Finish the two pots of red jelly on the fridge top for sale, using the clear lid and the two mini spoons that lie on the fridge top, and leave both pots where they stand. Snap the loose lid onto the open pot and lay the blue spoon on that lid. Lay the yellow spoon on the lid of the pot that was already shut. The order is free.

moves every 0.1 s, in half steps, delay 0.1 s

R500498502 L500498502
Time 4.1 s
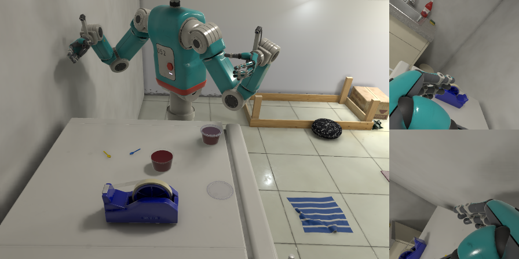C531 R414575483553493415422537449063t510492581i514569582m503570583r492570580l481569568e423609558 L527567442403497474475484595063t510508581i514431582m503430583r492430580l481431568e541612487

Lm500501500
Li499500500m500513499r500507501l500501501
Lt500500499i497500499m500529490r500528496l501516505
L502500504i496500498m501537475r501542478l504536497
Lt500500498i497500498m501528471r502535465l505541479
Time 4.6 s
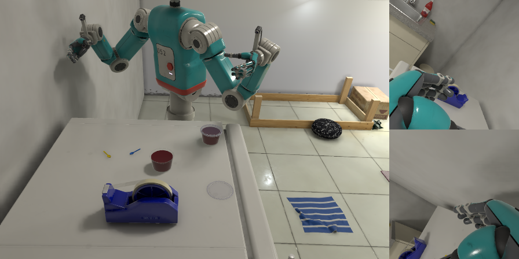C531 R414575483553493415422537449063t510492581i514569582m503570583r492570580l481569568e423609558 L527566441403497474475484595056t510507581i512431582m502451578r492448580l482440571e541612487

Lm501513478r501516471l503527470
Lr500503485l501508474
Lm500501496r500500496l500500489
Lm500500497
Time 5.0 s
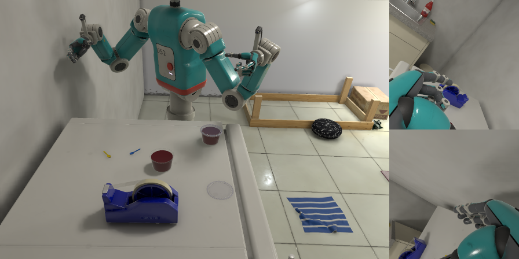C531 R414575483553493415422537449063t510492581i514569582m503570583r492570580l481569568e423609558 L527567442403497474475484595046t510507579i510431580m504471552r493474547l486475542e541612488

R502494504e495490508 L500492502r500500498l501500499e505494508
R502480504e487466519 L500478502e514476521
R502462504e484444523 L500464504e520458528
R500452504e483436519 L502452504r500500499l500500499e522448528
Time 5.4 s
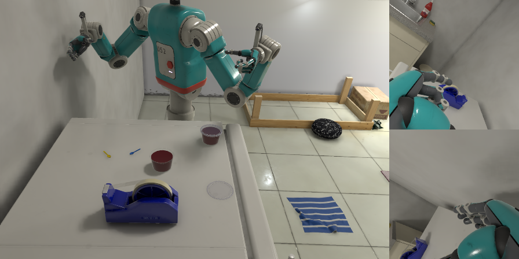C531 R414572483553493415422537449063t510492581i514569582m503570583r492570580l481569568e422606560 L527564441403497474475484595046t510507579i510431580m504471549r493474545l486475540e543610489

R500450502e485436515 L502450504e522446524
R500456500e489440515 L500456502e516448523
R500468502e497448516 L500468500e508456525
R500486502e499468514 L500484502e506474522
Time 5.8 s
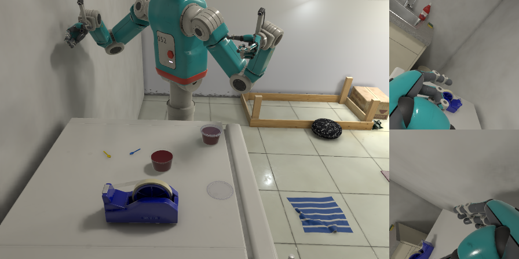C531 R414562483553493415422537449063t510492581i514569582m503570583r492570580l481569568e419592564 L527554442403497474475484595046t510507579i510431580m504471549r493474544l486475539e547599495

R500498502e496488506 Le505492512
L500500502
hold
hold
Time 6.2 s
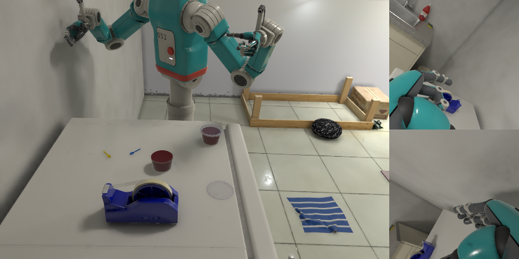C531 R414562483553493415423537449063t510492581i514569582m503570583r492570580l481569568e418588566 L527553442403497474475484595046t510507579i510431580m504471549r493474544l486475539e548595498

L502498502
L506502496500498500500
L512512475502494502500
L518528446504488502500e488508473
L521550416508484499500e479512458
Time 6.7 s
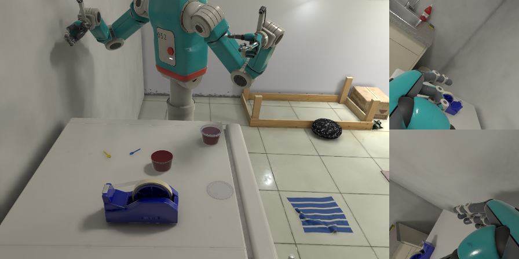C531 R414561483553493415422537449063t510492581i514569582m503570583r492570580l481569568e418588566 L528554439404497472473483595046t510507579i510431580m504471549r493474544l486475539e548595497

L516574392515482493500e474510448
L503598379523480480500e469506440
L484620377529482466500e465502437
L467634384532488451500e463496433
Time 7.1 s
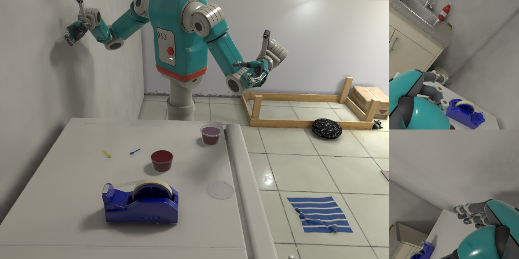C531 R414561483553493415422537449063t510492581i514569582m503570583r492570580l481569568e418588566 L531569417408506461460475588046t510507579i510431580m504471549r493474544l486475539e542597486

L458640401533496435500e463490433
L458632421530504425500e463486437
L467614442528510420500e465482443
L481590461522512420500e470480452
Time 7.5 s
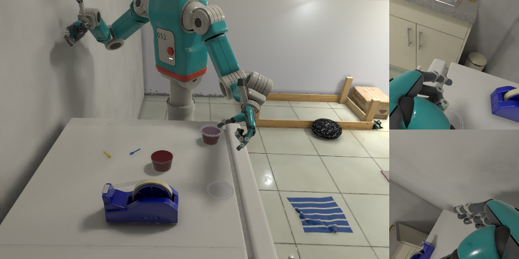C531 R414561483553493415422537449063t510492581i514569582m503570583r492570580l481569568e419588566 L523599395423552464446477581046t510507579i510431580m504471549r493474544l486475539e535596473

L494566474516512428500e477480462
L503544486512512443500e482484471
L506524494507508463500
L504508498503504482500
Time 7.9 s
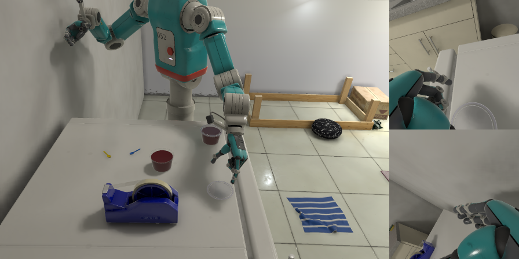C531 R414561483553493415422537449063t510492581i514569582m503570583r492570580l481569568e419588566 L522616389457588479446494584046t510507579i510431580m504471549r493474544l486475539e530592465

hold
hold
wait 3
L498496506
hold
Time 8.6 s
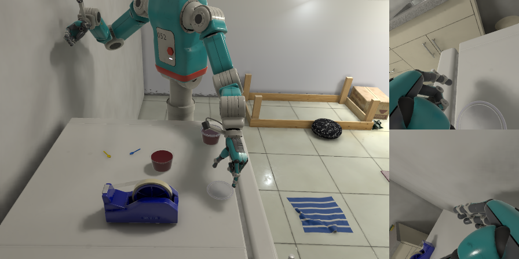C531 R414561483553493415422537449063t510492581i514569582m503570583r492570580l481569568e419588566 L522617388464591481447497585046t510507579i510431580m504471549r493474544l486475539e529591464

L500498506
hold
hold
L496532506
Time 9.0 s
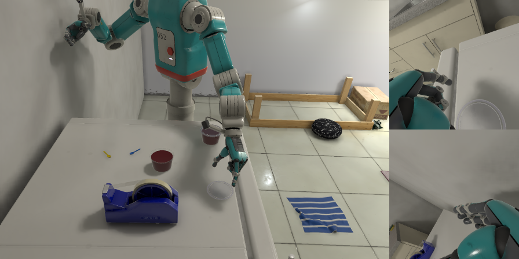C531 R414561483553493415422537449063t510492581i514569582m503570583r492570580l481569568e419588566 L522617389464591481447497585046t510507579i510431580m504471549r493474544l486475539e529592464

L495564510
L497558510
L498536506
L500524504
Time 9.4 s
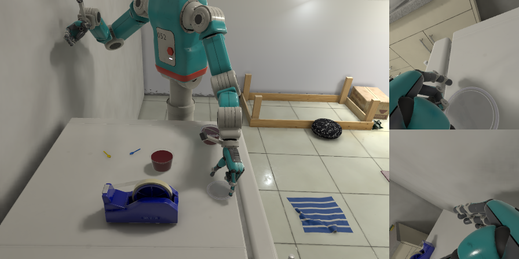C531 R414561483553493415422537449063t510492581i514569582m503570583r492570580l481569568e419588566 L521627390464591481447497585046t510507579i510431580m504471549r493474544l486475539e528594466

L500518502
L500510502
L500510502
hold
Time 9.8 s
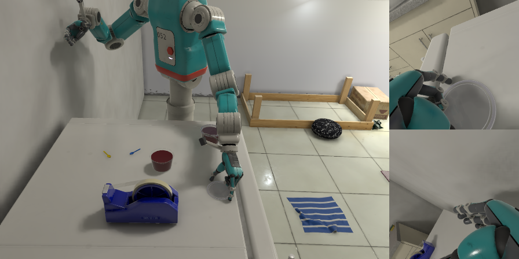C531 R414561484553493415422537449063t510492581i514569582m503570583r492570580l481569568e419588566 L521630390464591480447498585047t510507579i511430580m504471549r493474544l486475539e527594466

hold
Lt499498500i499505499
Lt499495497i499506497
hold
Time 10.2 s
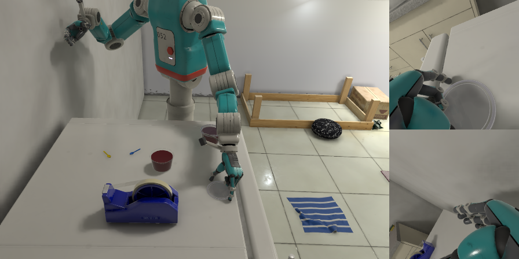C531 R414561484553493415422537449063t510492581i514569582m503570583r492570580l481569568e418588565 L521630390464591480447498585047t511508579i511430579m504471549r493474544l486475539e527594466

Lt499494497i499508497
Lt498494496i499509497
Lt498494496i499509497
Lt499494497i499508498
